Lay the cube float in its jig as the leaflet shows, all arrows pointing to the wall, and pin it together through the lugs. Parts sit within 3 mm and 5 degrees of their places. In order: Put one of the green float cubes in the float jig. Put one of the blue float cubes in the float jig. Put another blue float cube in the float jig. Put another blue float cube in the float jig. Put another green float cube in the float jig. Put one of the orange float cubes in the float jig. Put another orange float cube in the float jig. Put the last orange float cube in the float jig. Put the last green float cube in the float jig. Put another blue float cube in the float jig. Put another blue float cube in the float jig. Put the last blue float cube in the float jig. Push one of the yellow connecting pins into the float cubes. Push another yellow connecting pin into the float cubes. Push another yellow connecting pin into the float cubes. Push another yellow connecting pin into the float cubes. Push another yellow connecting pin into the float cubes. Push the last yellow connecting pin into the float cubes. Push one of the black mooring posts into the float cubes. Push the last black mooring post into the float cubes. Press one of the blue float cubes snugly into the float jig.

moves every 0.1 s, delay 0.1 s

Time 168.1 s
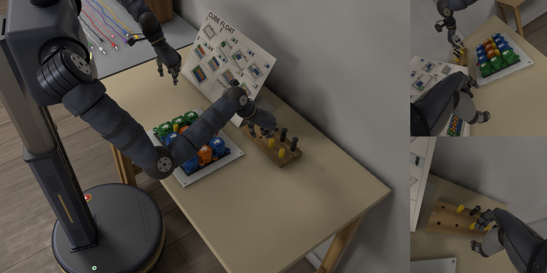C547 R552748481499600500599501515029t515525624i523569625m506569625r490541566l479539560e471711421 L465741549500600500426500568041t515492625i515415625m506457574r490460566l479461560e401668625

R514502501
R505502500500501498500
R501501499
hold
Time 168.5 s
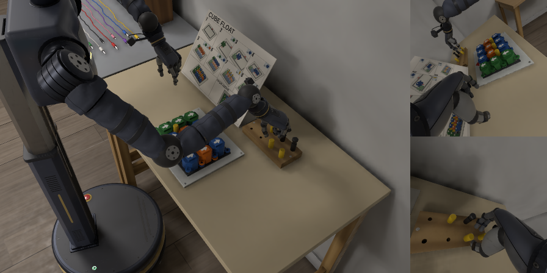C547 R561749482500600500600500509029t515525624i523569625m506569625r490541566l479539560e475709427 L465741549500600500426500568041t515492625i515415625m506457574r490460566l479461560e401668625

R500500500
hold
hold
hold
R499505500t500501500m500499500
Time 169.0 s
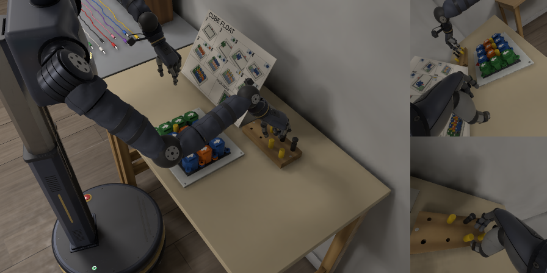C547 R561749482500600500600500509029t515525624i523569625m506569625r490541566l479539560e475709427 L465741549500600500426500568041t515492625i515415625m506457574r490460566l479461560e401668625

R499511501t501506499i500498500m500497499r500500498l500501498
R500516501t500504500i500497500m500496500r500499500l501500500
R500517500i500493500m500496500
R500513500t500502501i500496501m500497501r500500501l500500501
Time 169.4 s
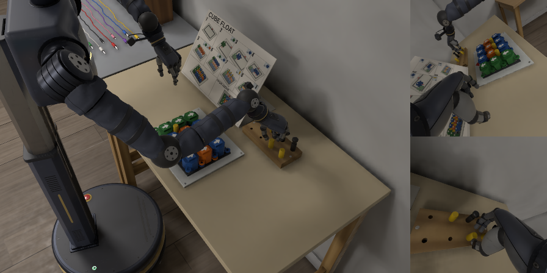C547 R561754482500600500600500509022t515529624i523566625m506566625r490540566l479539559e474710428 L465741549500600500426500568041t515492625i515415625m506457574r490460566l479461560e401668625

R500507499499501500500i500496500m500496500
R500503499t500503500i500496500m500496500
R500501500500500500500i500499500m500498500
Rt500505498i500497499m500498499r500500499l500500499
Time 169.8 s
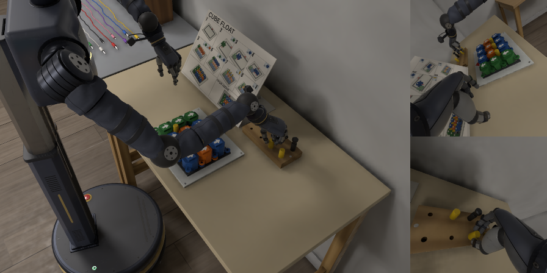C547 R561757482500600499600500508016t515531624i523561625m506562625r490540566l478539560e474711429 L465741549500600500426500568041t515492625i515415625m506457574r490460566l479461560e401668625

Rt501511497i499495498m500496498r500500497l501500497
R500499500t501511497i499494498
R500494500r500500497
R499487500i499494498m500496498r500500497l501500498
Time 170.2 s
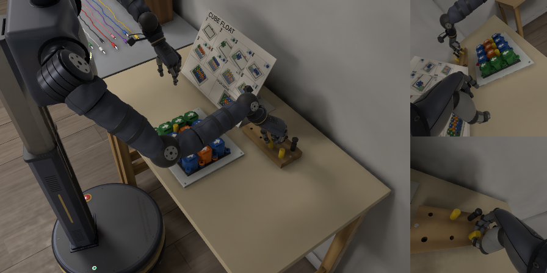C547 R561757482500600500600500508012t515534624i523561625m506561624r490540564l479539557e474711429 L465741548500600500426500568041t515492625i515415625m506457574r490460566l479461560e401668625

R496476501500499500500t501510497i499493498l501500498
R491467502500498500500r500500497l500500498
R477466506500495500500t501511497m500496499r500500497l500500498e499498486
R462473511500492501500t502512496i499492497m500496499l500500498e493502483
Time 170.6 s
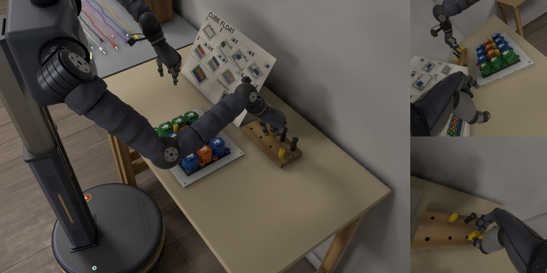C547 R559748483500600500600500510012t515534624i523561625m506560624r490540561l479539555e474710427 L465741549500600500426500568041t515492625i515415625m506457574r490460566l479461560e401668625

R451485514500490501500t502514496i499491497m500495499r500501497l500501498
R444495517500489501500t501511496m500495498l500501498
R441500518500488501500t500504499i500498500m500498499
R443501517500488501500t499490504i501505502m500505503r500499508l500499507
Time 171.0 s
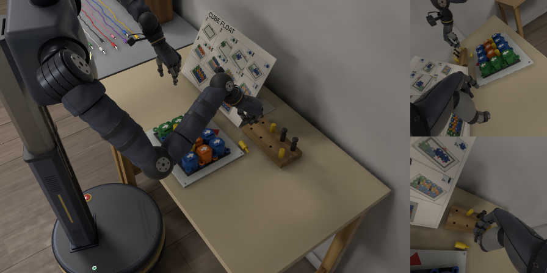C547 R539740489500600500597500524000t516544621i523554623m506555623r490541558l479540552e469713420 L465741548500600500426500568041t515492625i515415625m506457574r490460566l479461560e401668625

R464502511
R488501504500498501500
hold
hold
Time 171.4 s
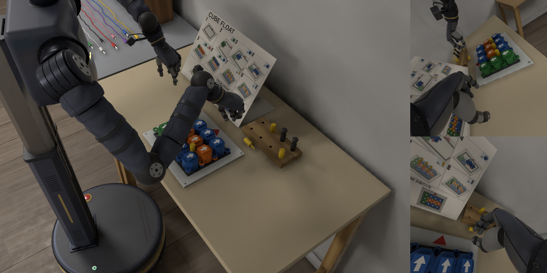C547 R523740493500600500594500534009t515535624i524559625m506560625r491540565l479539559e464716417 L465741549500600500426500568041t515492625i515415625m506457574r490460566l479461560e401668625

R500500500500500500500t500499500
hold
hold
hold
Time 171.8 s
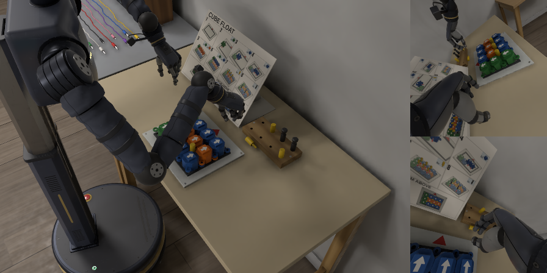C547 R523740493500600500594500534010t515534624i524559625m506560625r491540566l479539559e464716417 L465741548500600500426500568041t515492625i515415625m506457574r490460566l479461560e401668625

hold
hold
hold
Rt500496501i500506502m500498498
Rt499483503i499520504m499488487
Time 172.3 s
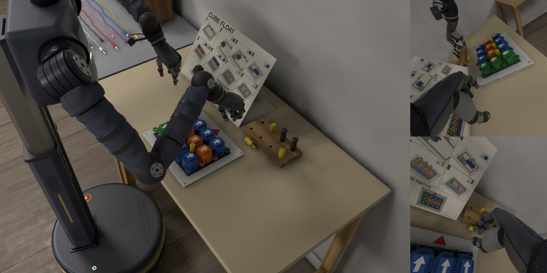C547 R523740493500600500594500534011t515534624i524559625m506560625r491540566l479539559e464716417 L465741549500600500426500568041t515492625i515415625m506457574r490460566l479461560e401668625

Rt500469502i496534502m499482468
Rt500463499i493536498m500486459
Rt501471497i494527495m501495466
Rt501481496i495514496
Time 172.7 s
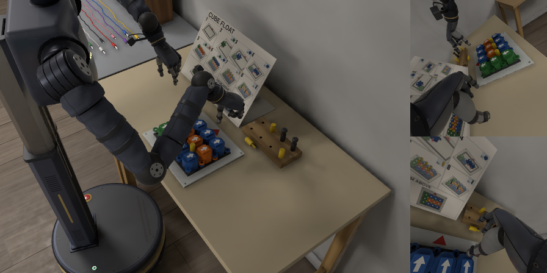C547 R523740493500600500594500534053t515501626i519596627m505541588r491540566l479539559e464716417 L465741549500600500426500568041t515492625i515415625m506457574r490460566l479461560e401668625

hold
Rt500496499m500501496
Rt499506501i499497501
R501500500500498500500t499511501i499489501
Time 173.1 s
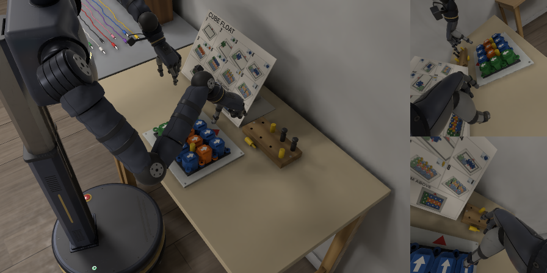C547 R523740493500600500594500534071t515488623i516605624m506543576r491540566l479539559e464716417 L465741549500600500426500568041t515492625i515415625m506457574r490460566l479461560e401668625

R502500500500494500500t500513501i500488501
R505500499499486499500t500511500i500487500
R508500498497477498500i500495500
R511500497497469498500i500496500
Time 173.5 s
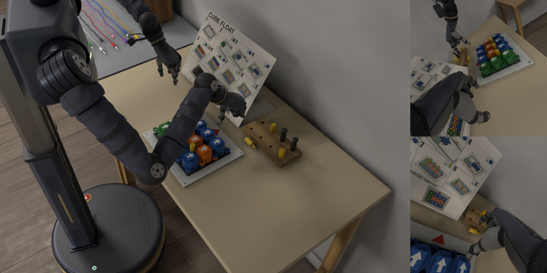C547 R524740493501600499590500544052t515501626i515592625m506543574r491540566l479539559e465715415 L465741549500600500426500568041t515492625i515415625m506457574r490460566l479461560e401668625

R512500497497464498500t500501498
R513500497498462497500t500499500i500494500m500500499
R513499497499462496500t500501500i499500500m500501500
R513499497499462496500i500501500
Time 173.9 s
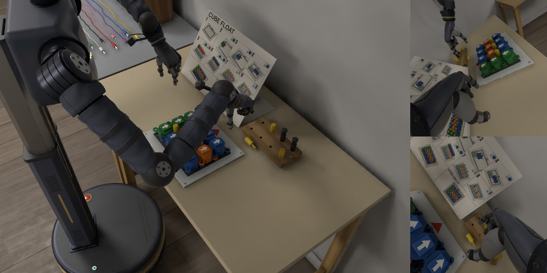C547 R530740492506600495556501583046t515504624i515587625m506543574r491540566l479539559e471706409 L465741548500600500426500568041t515492625i515415625m506457574r490460566l479461560e401668625

R513500497499462496500
R513500496500462496500
R513500496500462496500m500499500
R513500497501463495500
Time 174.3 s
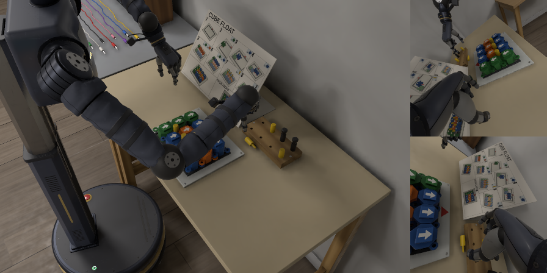C547 R536740491514599501495500600046t515505624i515588625m506544574r491540566l479539559e478699410 L465741548500600500426500568041t515492625i515415625m506457574r490460566l479461560e401668625

R512501497502465496500
R509507497501472497500
R506514498501481498500
R503523499500490499500
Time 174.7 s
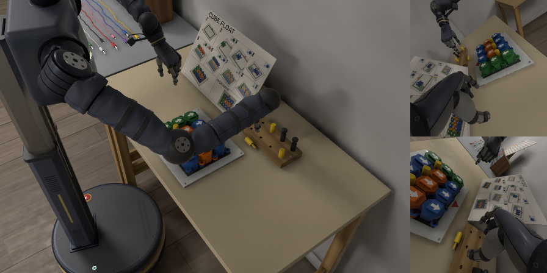C547 R541742490517598510450499587046t515505624i515588625m506543574r491540566l479539559e484695419 L465741549500600500426500568041t515492625i515415625m506457574r490460566l479461560e401668625

R502530499500496499500
R500534499
R500532500
R500523500
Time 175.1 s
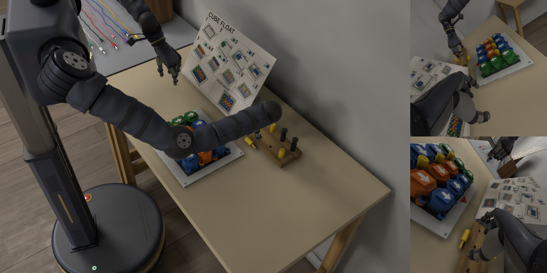C547 R542754490517598512445499583046t515505624i515588625m506543574r491540566l479539559e484697425 L465741548500600500426500568041t515492625i515415625m506457574r490460566l479461560e401668625

R500513501
R500505500
hold
hold
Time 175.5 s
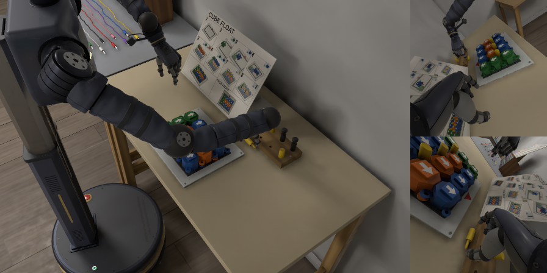C547 R542761490517598512445500583046t515505624i515588625m506543574r491540566l479539559e484699428 L465741549500600500426500568041t515492625i515415625m506457574r490460566l479461560e401668625

hold
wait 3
R501505500
R502511499500499500500
R502513500
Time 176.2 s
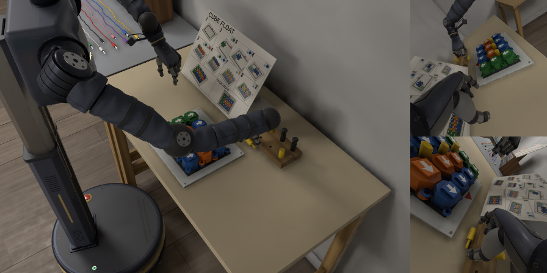C547 R542762490517598512445500583046t515505624i515588625m506543574r491540566l479539559e484699429 L465741548500600500426500568041t515492625i515415625m506457574r490460566l479461560e401668625

R503513501
R502512502
R501510501t500501500i500499500
R501506501t500505500i500495500m500500499r500501499l500500499
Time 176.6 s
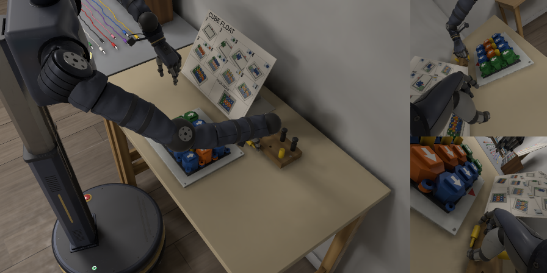C547 R543768490517598512444499583046t515505624i515588625m506543574r491540566l479539559e484699433 L465741549500600500426500568041t515492625i515415625m506457574r490460566l479461560e401668625

R501503501t500502500i500498500m500501500r500500501l501500500
R501502500t500505500i500495500m500500499r499500500
Rt500499500i500501500m500500501r500500501l500500501
hold
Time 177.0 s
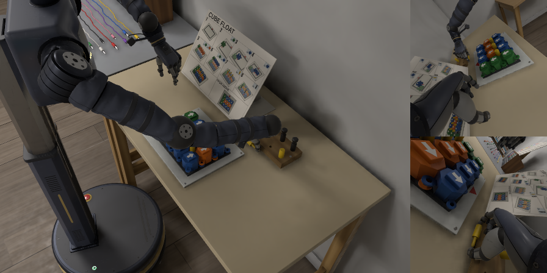C547 R544769490517598512444500583040t515509624i515584625m506544574r490540566l479539559e484699436 L465741549500600500426500568041t515492625i515415625m506457574r490460566l479461560e401668625

Rt500503500i500496500
Rt500505500
hold
Rt500501500i500499500
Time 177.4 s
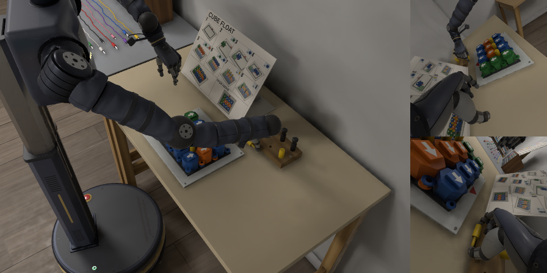C547 R544769490517598512444500583037t515511624i515582625m506543575r491540566l479539560e484699436 L465741549500600500426500568041t515492625i515415625m506457574r490460566l479461560e401668625

Rt500504500i500495500m500500497r499500498l500500498
Rr500500497
Rt500505500i500494500m500500497l501500497
Rt501506500m500500497r500500497
Rm500500497r500500497l501501498
Rm500500497l500501498
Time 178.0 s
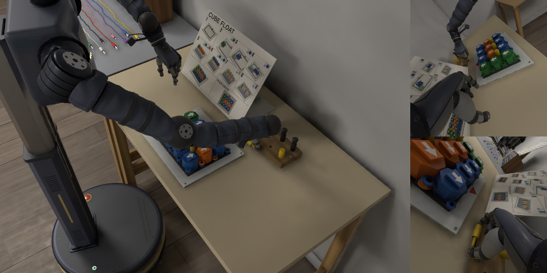C547 R544769490517598512444500583036t515511624i515580626m506543571r490540563l479539557e484699436 L465741549500600500426500568041t515492625i515415625m506457574r490460566l479461560e401668625

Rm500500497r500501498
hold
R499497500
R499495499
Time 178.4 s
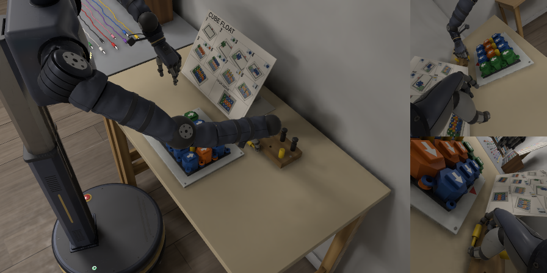C547 R544769490517598512444500583036t515511625i515581626m506543567r490541560l479540555e484699436 L465741549500600500426500568041t515492625i515415625m506457574r490460566l479461560e401668625

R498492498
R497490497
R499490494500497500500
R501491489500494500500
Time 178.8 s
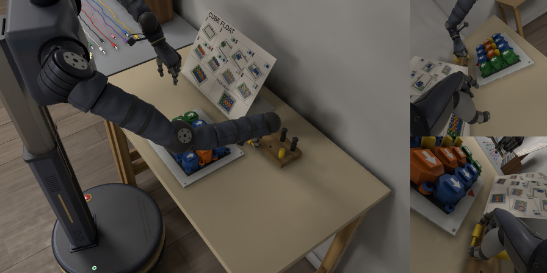C547 R543765489517598512444500583036t515511625i515581626m506543567r490541560l479540555e484699432 L465741548500600500426500568041t515492625i515415625m506457574r490460566l479461560e401668625

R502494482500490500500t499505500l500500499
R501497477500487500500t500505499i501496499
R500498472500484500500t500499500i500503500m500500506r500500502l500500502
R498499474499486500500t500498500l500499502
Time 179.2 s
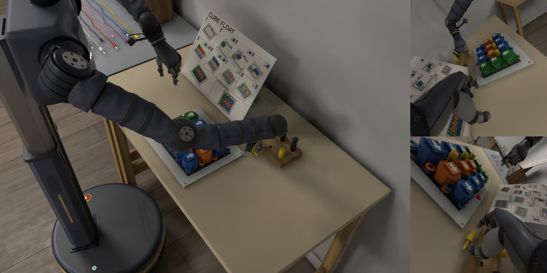C547 R543763481515598515431500572027t515517624i516575625m506543567r490541560l479540554e486696431 L465741549500600500426500568041t515492625i515415625m506457574r490460566l479461560e401668625

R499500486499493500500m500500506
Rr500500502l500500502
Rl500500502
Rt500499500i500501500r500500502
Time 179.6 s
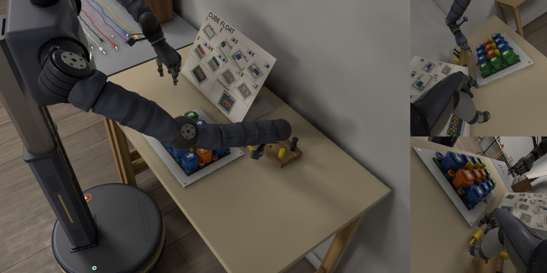C547 R543763476514598516424500565031t515515624i515579625m506543574r490541562l478539557e487694431 L465741548500600500426500568041t515492625i515415625m506457574r490460566l479461560e401668625

R500499501500504500500t500490500i500510500r500500502l500500502
R501498502501509500500t500489500i500511500
R501499503501513500500r500500502l501500501
R501499505500516500500r500499501
